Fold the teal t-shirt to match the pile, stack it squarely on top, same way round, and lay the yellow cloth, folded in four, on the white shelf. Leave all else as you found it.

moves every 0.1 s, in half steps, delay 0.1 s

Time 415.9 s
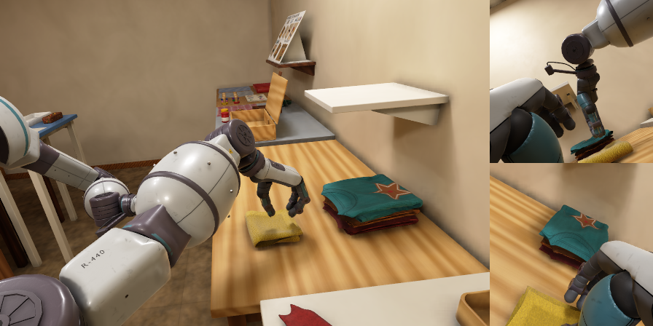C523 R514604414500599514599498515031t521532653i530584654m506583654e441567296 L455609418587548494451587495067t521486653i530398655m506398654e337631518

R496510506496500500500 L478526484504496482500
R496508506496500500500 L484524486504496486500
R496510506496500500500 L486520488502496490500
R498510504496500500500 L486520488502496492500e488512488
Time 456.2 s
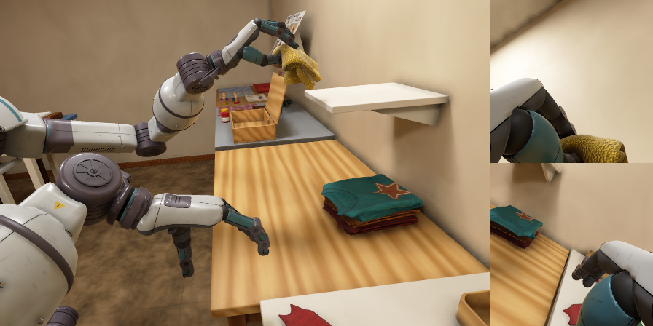C523 R482590355530595508595469508119t521486652i530630653m506631654e404566239 L527511448595531505469595497008t519459654i528431655m506431655e401584514

L532492508500498502500
L538492508
L542492508
L548496510
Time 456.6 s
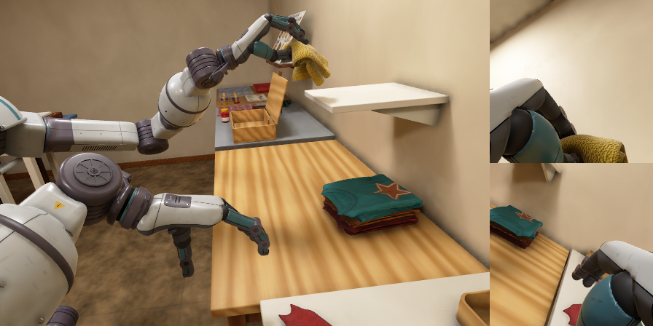C523 R482590355530595508595469508119t521486652i530630653m506631654e404566239 L534509450595532506468595497008t519459654i528431655m506431655e405581512

L552496510e522482482
L554496510500498500500
L556496510
L556498508502500502500
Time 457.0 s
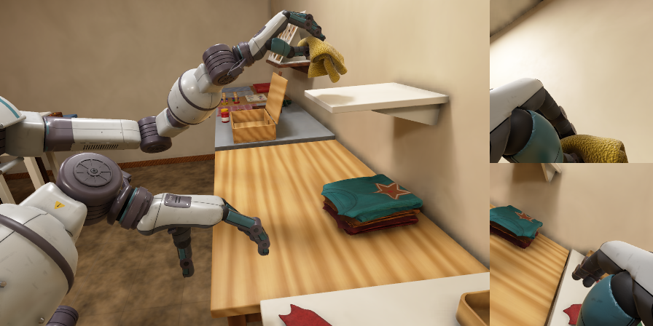C523 R482590355530595508595469508119t521486652i530630653m506631654e404566239 L546508452595532506468595497008t519459654i528431655m506431655e409578507

L556498510
L556498510500498500500
L556500508e524482472
L556502508e524478474
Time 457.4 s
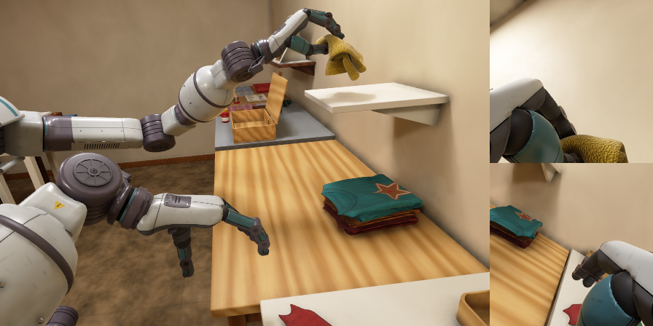C523 R482590355530595508595469508119t521486652i530630653m506631654e404566239 L558507454594533507467594497008t519459654i528431655m506431655e415575501

L556502510500500502500e526482468
L558504508e526484464
L558504508500498500500e526480464
L554504508e524480464
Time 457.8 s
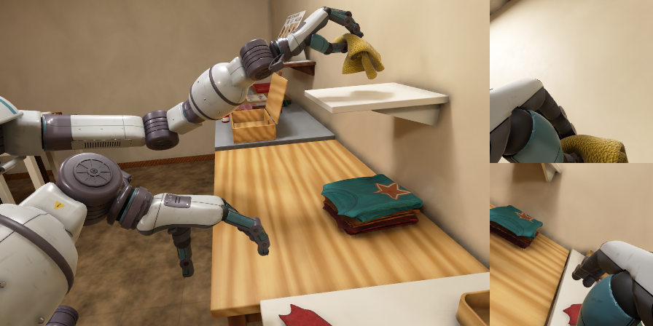C523 R482590355530595508595469508119t521486652i530630653m506631654e404566239 L569508456594534507466594497008t519459654i528431655m506431655e420570494

L550504506e522482464
L544504504500500502500e522480466
L540506504
L534506504
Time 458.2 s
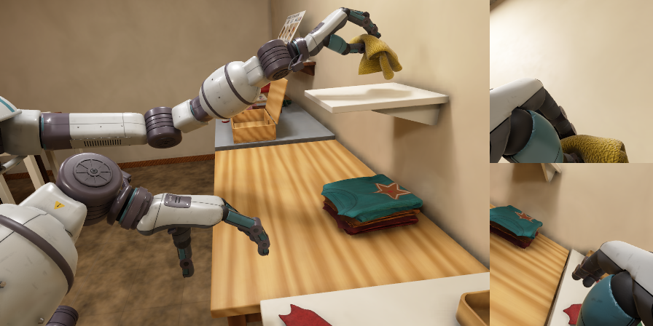C523 R482590355530595508595469508119t521486652i530630653m506631654e404566239 L582509458594534508466594497008t519459654i528431655m506431655e425566487

L530508504500498500500
L524510502
L522514502
L518518502
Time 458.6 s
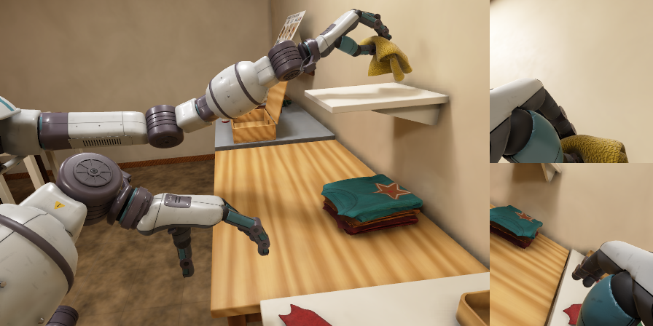C523 R482590355530595508595469508119t521486652i530630653m506631654e404566239 L589511458593535508466594497008t519460654i528431655m506431655e428564480

L516520502
L512518502
L510516500
L504512500
